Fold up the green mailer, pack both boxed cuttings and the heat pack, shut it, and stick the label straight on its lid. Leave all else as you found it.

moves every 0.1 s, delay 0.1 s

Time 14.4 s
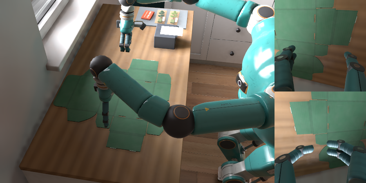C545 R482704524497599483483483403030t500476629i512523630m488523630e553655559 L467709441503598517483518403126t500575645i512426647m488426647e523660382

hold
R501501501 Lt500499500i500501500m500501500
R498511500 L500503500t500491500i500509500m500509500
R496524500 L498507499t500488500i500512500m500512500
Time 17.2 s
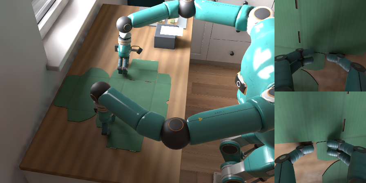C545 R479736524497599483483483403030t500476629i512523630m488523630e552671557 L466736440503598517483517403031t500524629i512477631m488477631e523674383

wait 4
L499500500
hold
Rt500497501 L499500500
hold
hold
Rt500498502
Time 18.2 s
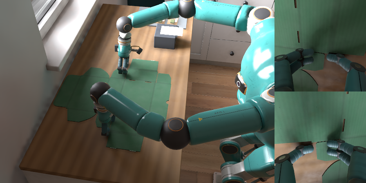C545 R479736524497599483483483403031t500476629i512523630m488523630e552671557 L466736440503598517483517403031t500524629i512477631m488477631e523674383

R502501500 L503500501
R506501498 L508500501500501500500e501496493
R510501497 L511500500
R512501497 L513500499
R513501498499500500500 L511501498
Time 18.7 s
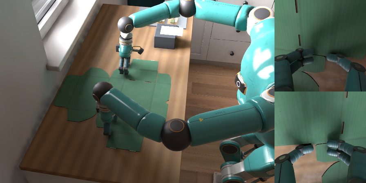C545 R481736524497599483483483403031t500475630i512523630m488523630e553671559 L468736440503598517482517403030t500524629i512477631m488477631e523673380

R513501498t500499501
R511501498
hold
hold
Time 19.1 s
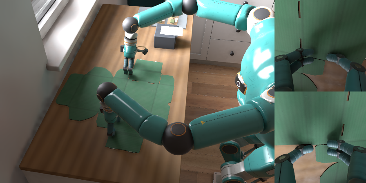C545 R486736523496598483483483403031t500475630i512523630m488523630e556671564 L471736440503598517482517403030t500524629i512477631m488477631e524673378

Rt500499500
Rt500501500 Lt500501500
R500495501t500501500 L499495500t500511501i500491500m500491500
R499484503 L497486499t500518507i500483511m500483511
R508479501 L501480504498501501500t500519514i500481515m500481515
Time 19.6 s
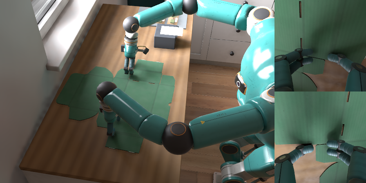C545 R486734523497598483483482403030t500476630i512523630m488523630e556670564 L471734440503598517482518403040t500529630i512472632m488472632e524673378

R527484496501501500500e515486519 L511480514495502503500t500513513
R542492492501502500500t500500499e523488526 L522485525493502504500i500493506m500493506
R550496489e526491527 L528488532491503505500t500501503i500498502m500498502
R553499488500502499500e524493523 L527495530491503504500
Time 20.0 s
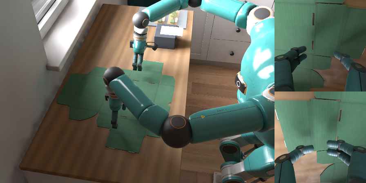C545 R499728521496599484482483403030t500476630i512523630m488523630e562665571 L477726447499600510479509403075t500546645i512455646m488455646e523668380

R555500488e523493520 L522504523493502503500t500501500
R551501488501502499500 L513510514496501502500t500501500
R546505489 L505515506
R533510492500501499500 L501517501
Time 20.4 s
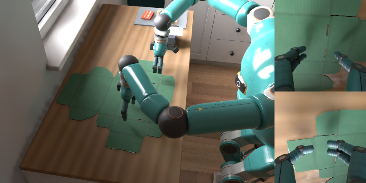C545 R522728516496599485479484404030t500476629i512523630m488523630e572662580 L484728456494600501476499403075t500547645i512455646m488455646e521667387

R515516496 L500517500
R503518499 L499512500
R500516500
R499510500 Li500498501
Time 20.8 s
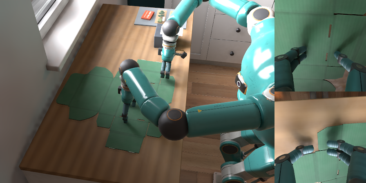C545 R529735514496599485478484404030t500476629i512523630m488523630e574664582 L485732456495600502476501403074t500547645i512456645m488455646e521670388

L499508499
R499502500t500500501 Li500497501
Li500497502
hold
R498502498 L500508499i500496502
R498503494t500499502 L501508501t500500501
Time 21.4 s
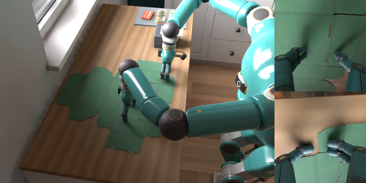C545 R529736514496599485478485404030t500477628i512523630m488523630e574666582 L485732457495600503476501403074t500547645i512456646m488455646e521670388

R497503492 Li500495502
R497503491 L501508501i500494502
R498503493 Li500493502
Lt500498500i500492502
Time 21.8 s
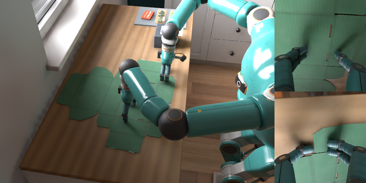C545 R528736511496599485478485404030t500476629i512523630m488523630e572666580 L485732457495600503476501403075t500548646i512458646m488455646e521670388

Rt500498502 Li500491502
Rt500498503 Li500490501
Li500489501
Li500488501
R499504499
R499502499 Lt500500499i500487500
R499499499 Li500486500
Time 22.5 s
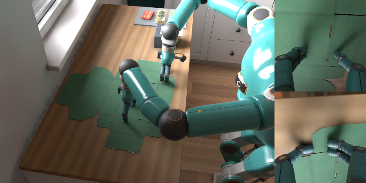C545 R528736511496599485478485404031t500476629i512523630m488523630e571666580 L485732457495600503476502403073t500546646i512458647m488455646e521670388

R499496499t500499502
R499493499t500500501 Li500486500
R499489498498500501500t500501500 Li500485500
R499485498497500501500t500502499e504490503
